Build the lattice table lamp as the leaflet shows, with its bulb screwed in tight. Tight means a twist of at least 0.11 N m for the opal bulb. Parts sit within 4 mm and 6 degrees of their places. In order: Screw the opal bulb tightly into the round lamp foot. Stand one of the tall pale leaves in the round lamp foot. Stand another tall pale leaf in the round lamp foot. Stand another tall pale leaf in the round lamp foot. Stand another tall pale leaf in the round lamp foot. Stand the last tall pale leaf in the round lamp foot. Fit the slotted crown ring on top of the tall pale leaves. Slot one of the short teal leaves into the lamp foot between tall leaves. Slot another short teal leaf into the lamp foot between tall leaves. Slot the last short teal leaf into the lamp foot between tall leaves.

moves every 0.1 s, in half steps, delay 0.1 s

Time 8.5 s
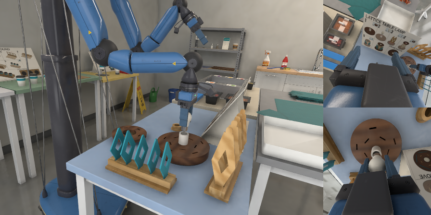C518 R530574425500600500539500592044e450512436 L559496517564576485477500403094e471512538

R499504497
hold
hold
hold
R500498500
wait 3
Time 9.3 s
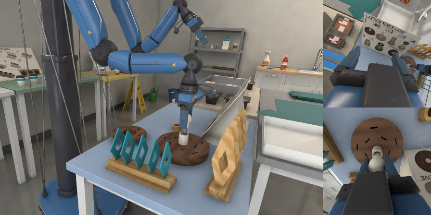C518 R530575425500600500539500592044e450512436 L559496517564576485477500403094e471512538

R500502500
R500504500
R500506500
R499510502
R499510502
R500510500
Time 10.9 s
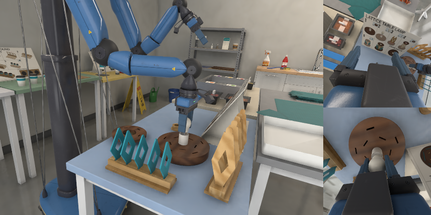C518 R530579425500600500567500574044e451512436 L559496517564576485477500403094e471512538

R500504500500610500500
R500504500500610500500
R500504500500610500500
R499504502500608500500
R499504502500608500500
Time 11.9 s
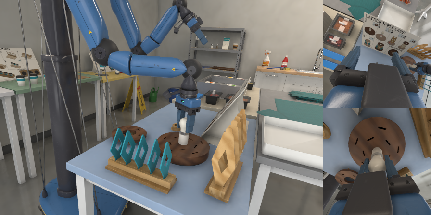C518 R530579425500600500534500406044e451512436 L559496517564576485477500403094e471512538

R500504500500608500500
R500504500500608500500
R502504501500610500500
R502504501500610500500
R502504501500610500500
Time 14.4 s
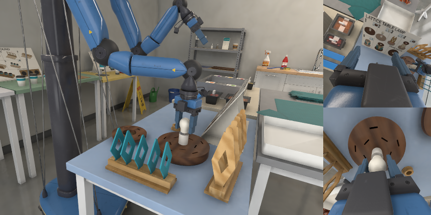C518 R530580425500600500413500549054e451512436 L559496517564576485477500403094e471512538

R500500500500394500500
R498500499500394500500
R498500499500392500500
R500498500500392500500
R500498500500394500500
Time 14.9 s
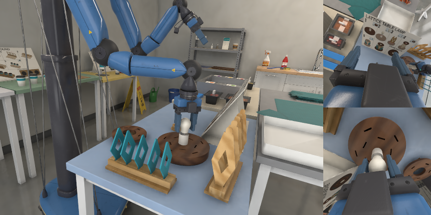C518 R530580425500600500413500451054e451512436 L559496517564576485477500403094e471512538

R500500500500394500500
R500500500500392500500
R500500500500392500500
R500500500500394500500
R498500499499394502500
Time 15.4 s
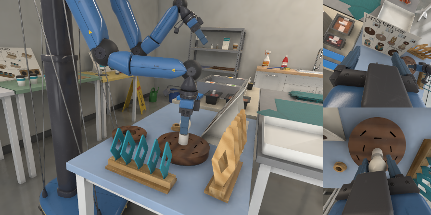C518 R530580425500600500496500400054e451512436 L559496517564576485477500403094e471512538

R498498499499392502500
R499498502500392500500
R502500501500394500500
R500500500500394500500
R500498500500392500500
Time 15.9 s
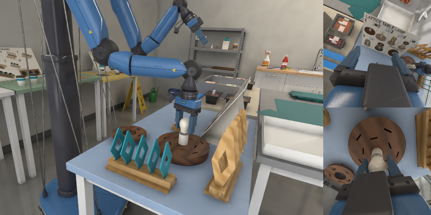C518 R530580425500600500583500444054e451512436 L559496517564576485477500403094e471512538

R500500500500400500500
R500500500500438500500
R500500500500478500500
hold
hold
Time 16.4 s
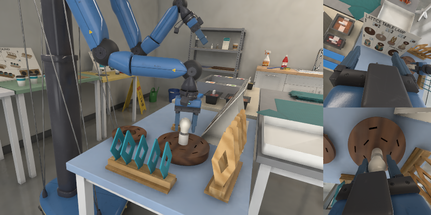C518 R530580425500600500599500490054e451512436 L559496517564576485477500403094e471512538

R498498499500502500486
hold
hold
hold
hold
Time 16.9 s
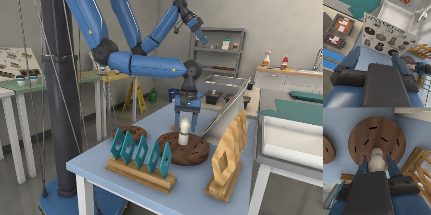C518 R530580425500600500599500489052e451512436 L559496517564576485477500403094e471512538

hold
hold
hold
R500500500500506500495
R500500500500542500500
R500500500500580500500
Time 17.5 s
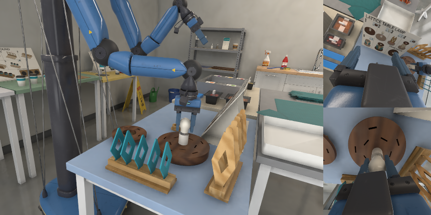C518 R530580425500600500597500476044e451512436 L559496517564576485477500403094e471512538

R502500501500598500500
R502500501500600500500
R502500501500600500500
R500500500500600500500
R500500500500600500500
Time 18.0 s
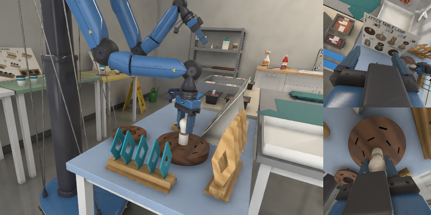C518 R530580425500600500537500407044e451512436 L559496517564576485477500403094e471512538

R500500500500600500500
R500500500500602500500
R502500501500600500500
R502500501500600500500
R500500500500600500500
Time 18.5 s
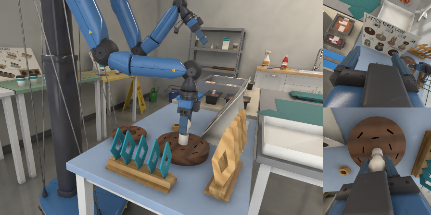C518 R530580425500600500446500416044e451512436 L559496517564576485477500403094e471512538

R500500500500600500500
R500500500500600500500
R500500500500600500500
R500500500500602500500
R500500500500602500500
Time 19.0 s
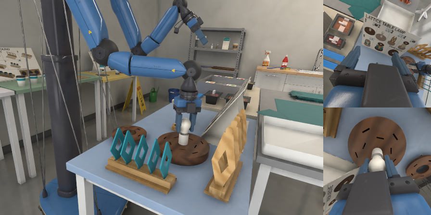C518 R530581425500600500400500497044e451512436 L559496517564576485477500403094e471512538

R500500500500600500500
R500500500500600500500
R500500500500600500500
R500500500500600500500
R500500500500594500510
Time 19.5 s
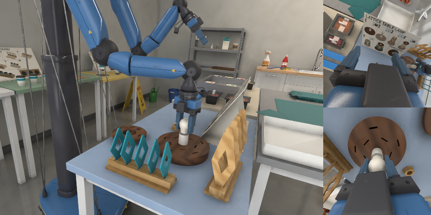C518 R530581425500600500439500580044e451512436 L559496517564576485477500403094e471512538

R500500500500558500500
hold
R500500500500502500500
R500498500500492500500
R500498500500454500500
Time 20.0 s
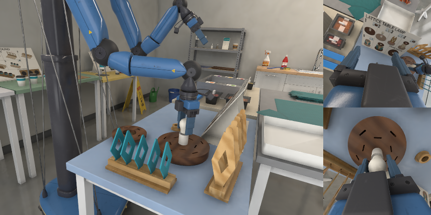C518 R530581425500600500460500592054e451512436 L559496517564576485477500403094e471512538

R500500500500414500500
R499500502500396500500
R500500500500394500500
R498500499500392500500
R498498499500392500500
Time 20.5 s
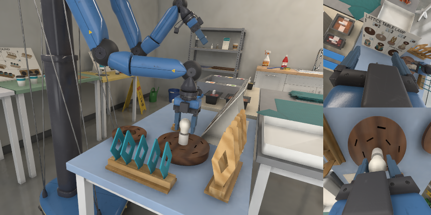C518 R530581425500600500403500523054e451512436 L559496517564576485477500403094e471512538

R500498500500394500500
R500500500500394500500
R500500500500392500500
R500500500499392502500
R500500500500394500500
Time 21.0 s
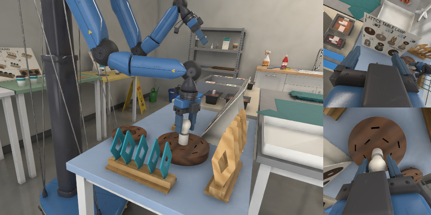C518 R530581425500600500430500429054e451512436 L559496517564576485477500403094e471512538

R499498502500392500500
R498498499500392500500
R500498500500392500500
R500500500500394500500
R500500500500394500500
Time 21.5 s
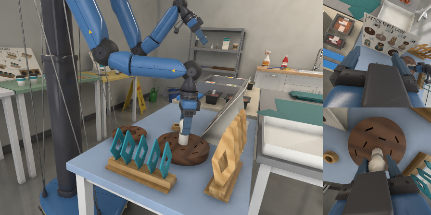C518 R530581425500600500524500403054e451512436 L559496517564576485477500403094e471512538

R500500500500392500500
R500500500500392500500
R500500500500392500500
R500498500500392500500
R500498500500394500500
